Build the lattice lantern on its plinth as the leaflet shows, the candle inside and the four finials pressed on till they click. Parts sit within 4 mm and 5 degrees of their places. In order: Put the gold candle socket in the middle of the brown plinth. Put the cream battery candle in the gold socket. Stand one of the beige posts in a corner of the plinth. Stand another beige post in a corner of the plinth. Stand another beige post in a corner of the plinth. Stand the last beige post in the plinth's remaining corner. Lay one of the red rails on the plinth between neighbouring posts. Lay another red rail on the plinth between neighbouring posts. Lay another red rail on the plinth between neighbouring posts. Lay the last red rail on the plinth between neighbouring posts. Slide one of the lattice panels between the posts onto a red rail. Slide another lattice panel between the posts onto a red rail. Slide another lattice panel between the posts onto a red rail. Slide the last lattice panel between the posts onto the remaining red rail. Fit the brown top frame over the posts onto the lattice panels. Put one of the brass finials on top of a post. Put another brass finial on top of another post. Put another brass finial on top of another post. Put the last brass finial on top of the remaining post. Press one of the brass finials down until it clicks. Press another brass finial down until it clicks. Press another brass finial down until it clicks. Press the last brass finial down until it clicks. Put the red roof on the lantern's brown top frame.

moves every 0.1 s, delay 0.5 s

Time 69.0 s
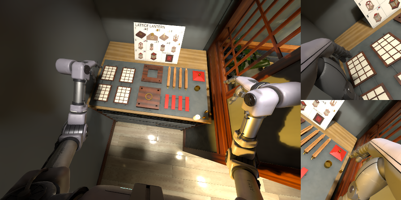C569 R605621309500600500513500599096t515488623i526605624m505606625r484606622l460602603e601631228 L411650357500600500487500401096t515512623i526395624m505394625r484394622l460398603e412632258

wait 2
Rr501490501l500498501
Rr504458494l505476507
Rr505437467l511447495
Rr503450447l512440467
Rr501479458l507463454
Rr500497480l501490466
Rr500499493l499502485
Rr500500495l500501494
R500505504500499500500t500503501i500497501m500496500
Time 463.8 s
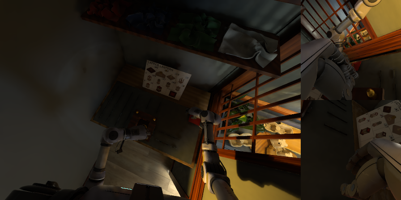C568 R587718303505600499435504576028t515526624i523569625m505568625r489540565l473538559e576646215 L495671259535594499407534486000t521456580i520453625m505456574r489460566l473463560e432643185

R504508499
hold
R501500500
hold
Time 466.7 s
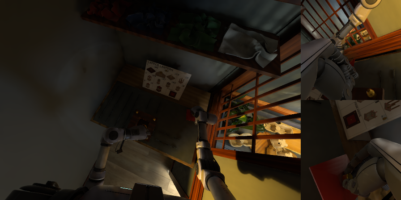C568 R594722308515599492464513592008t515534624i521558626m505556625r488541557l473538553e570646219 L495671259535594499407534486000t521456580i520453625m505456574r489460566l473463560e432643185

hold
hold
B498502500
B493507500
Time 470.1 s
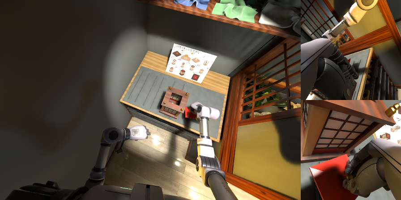C569 R593717310506599490464511593008t515534624i521558625m505556625r488543555l472540551e572649220 L495675257535594499407534487000t521456580i520453625m505456574r489460566l473463560e433647183

R494447522508497503500
R485455519507485495500
R477469513506475489500
R472480508506468484500
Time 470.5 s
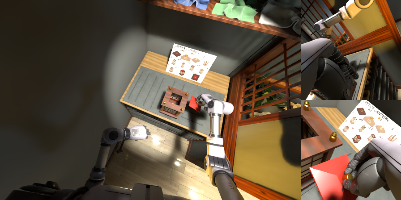C569 R597691322481598501497498600008t515534624i521558625m505556625r488543555l472540551e581646221 L495675257535594499407534487000t521456580i520453625m505456574r489460566l473463560e433647183

R469491504505465483500t505530487m500487493
R469498502504465484500
R469502499504464486500
R469505497503464487500
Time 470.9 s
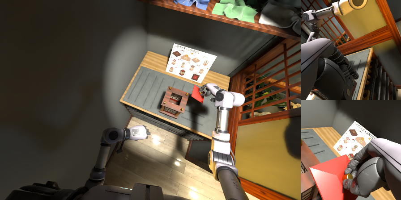C569 R593670332480597510487487598008t515534624i521558625m505556625r488543555l472540551e585643227 L495675257535594499407534487000t521456580i520453625m505456574r489460566l473463560e433647183

R468507496503463489500
R469509496503465492500
R471512495502468494500
R472514495502470496500
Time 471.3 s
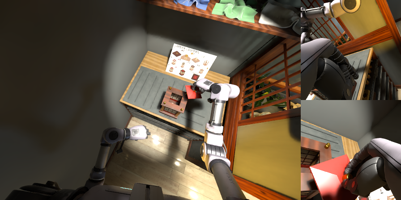C569 R581667333499599512436490577008t515534624i521558626m505556625r488543555l472540551e577642236 L495675257535594499407534487000t521456580i520453625m505456574r489460566l473463560e433647183

R474517494501474499500
R477521494500478501500
R483522495499484501500
R489521496499490501500
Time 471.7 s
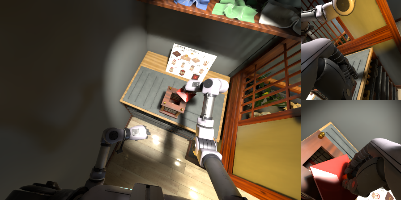C569 R567670332506598519405500532008t515534624i521558626m505556625r488543555l472540551e567641243 L495675257535594499407534487000t521456580i520453625m505456574r489460566l473463560e433647183

R494515497499495501500
R498509499
hold
hold
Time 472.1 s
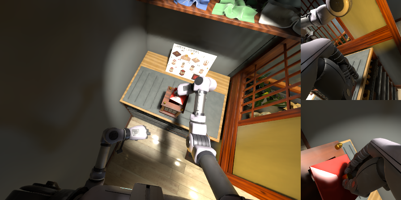C569 R557677330501598522400501497008t515534624i521558626m505556625r488543555l472540551e560639247 L495675257535594499407534487000t521456580i520453625m505456574r489460566l473463560e433647183

hold
R500500500
hold
R500500500499499500500
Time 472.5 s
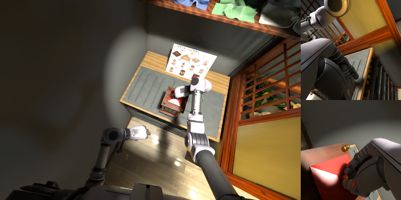C569 R553685329497598521401500487008t515534624i521558626m505556625r488543555l472540551e558638249 L495675257535594499407534487000t521456580i520453625m505456574r489460566l473463560e433647183

R500501501497499501500
R500500501497498501500
R501500500497498500500
R500501500498499500500
hold
R500501500
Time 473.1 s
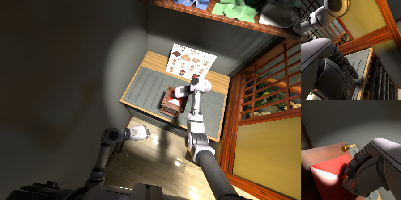C569 R553685328497598520401500487008t515534624i521558626m505556625r488543555l472540551e558638249 L495675257535594499407534487000t521456580i520453625m505456574r489460566l473463560e433647183

R500503500
R500506500
R500507500
R500506500
